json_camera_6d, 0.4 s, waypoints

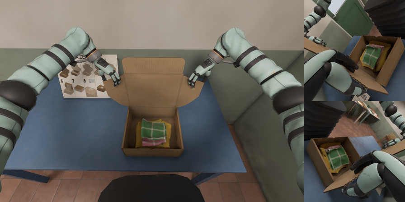R 212 -80 582, 0 65 76, -94 26 -22, 39, tips 12 12 105, 18 63 106, 4 64 105. L -191 -84 587, 0 66 76, -94 -26 23, 39, tips 12 -12 105, 18 -62 105, 4 -64 106. Base. Head -2 49. Camera 702, 0 -64 -77
{"right": {"position": [0.212, -0.080, 0.582], "rotation": [0.339, 0.713, -0.614, -0.941, 0.256, -0.223], "gripper": 0.039, "thumb": [0.012, 0.012, 0.105], "index": [0.018, 0.063, 0.106], "middle": [0.004, 0.064, 0.105]}, "left": {"position": [-0.191, -0.084, 0.587], "rotation": [-0.352, 0.708, -0.612, -0.936, -0.265, 0.233], "gripper": 0.039, "thumb": [0.012, -0.012, 0.105], "index": [0.018, -0.062, 0.105], "middle": [0.004, -0.064, 0.106]}, "base": [0.000, 0.000, 0.000], "head": [-0.029, 0.851]}

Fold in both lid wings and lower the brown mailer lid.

{"right": {"position": [0.209, -0.075, 0.577], "rotation": [0.329, 0.706, -0.627, -0.944, 0.244, -0.221], "gripper": 0.024, "thumb": [0.013, 0.019, 0.105], "index": [0.018, 0.053, 0.106], "middle": [0.004, 0.056, 0.106]}, "left": {"position": [-0.189, -0.080, 0.583], "rotation": [-0.353, 0.696, -0.625, -0.936, -0.262, 0.236], "gripper": 0.017, "thumb": [0.012, -0.019, 0.105], "index": [0.018, -0.054, 0.105], "middle": [0.004, -0.056, 0.105]}, "base": [0.000, 0.000, 0.000], "head": [-0.028, 0.849]}
